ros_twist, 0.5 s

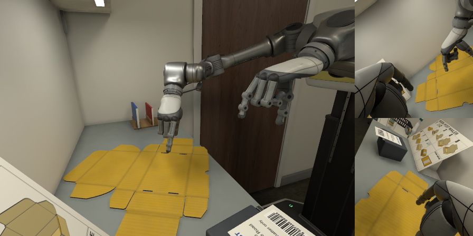R 739 -70 86, 2 -1 -100, 53 85 1, 74, tips 9 -10 133, 17 112 134, 6 47 80, -11 43 71. L 583 128 209, 25 -3 -97, -96 11 -25, 57, tips 10 0 134, 17 -101 135, 7 -47 81, -11 -44 71. Base. Camera 892 441 343, -30 -90 -32, -95 32 -2

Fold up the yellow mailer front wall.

right_twist: {linear: {x: 0.056, y: 0.012, z: -0.022}, angular: {x: 0.00, y: 0.00, z: 0.00}}
right_gripper: {position: 0.073}
right_thumb: {thumb_x: 0.000, thumb_y: 0.000, thumb_z: 0.000}
right_index: {index_x: 0.000, index_y: 0.000, index_z: 0.000}
right_middle: {middle_x: 0.000, middle_y: 0.000, middle_z: 0.000}
right_ring: {ring_x: 0.000, ring_y: 0.000, ring_z: 0.000}
left_twist: {linear: {x: -0.099, y: -0.125, z: -0.154}, angular: {x: -0.03, y: -0.41, z: -0.20}}
left_gripper: {position: 0.042}
left_thumb: {thumb_x: 0.004, thumb_y: -0.018, thumb_z: -0.008}
left_index: {index_x: -0.001, index_y: 0.016, index_z: -0.009}
left_middle: {middle_x: 0.000, middle_y: 0.000, middle_z: 0.000}
left_ring: {ring_x: 0.000, ring_y: 0.000, ring_z: 0.000}
cmd_vel: {linear: {x: 0.000, y: 0.000}, angular: {z: 0.000}}
